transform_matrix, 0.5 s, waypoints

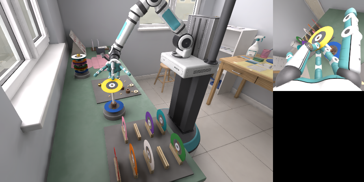R 604 134 224, 25 90 -35, -12 -33 -94, 0, tips 0 -4 146, 97 -31 142, 6 7 148, -6 8 148, -97 -32 142. Base. Camera 719 864 606, -29 -79 -54, -94 33 2
matrix: 0.960 -0.117 0.253 0.604 -0.277 -0.329 0.903 0.134 -0.022 -0.937 -0.349 0.224; gripper: 0.000; thumb: 0.000 -0.004 0.146; index: 0.097 -0.031 0.142; middle: 0.006 0.007 0.148; ring: -0.006 0.008 0.148; little: -0.097 -0.032 0.142
base: 0.000 0.000 0.000

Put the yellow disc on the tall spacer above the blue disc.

matrix: 0.959 -0.121 0.255 0.604 -0.281 -0.327 0.902 0.134 -0.025 -0.937 -0.348 0.165; thumb: -0.001 0.007 0.139; index: 0.096 -0.031 0.142; middle: -0.003 -0.004 0.139; ring: 0.002 -0.003 0.140; little: -0.100 -0.033 0.140
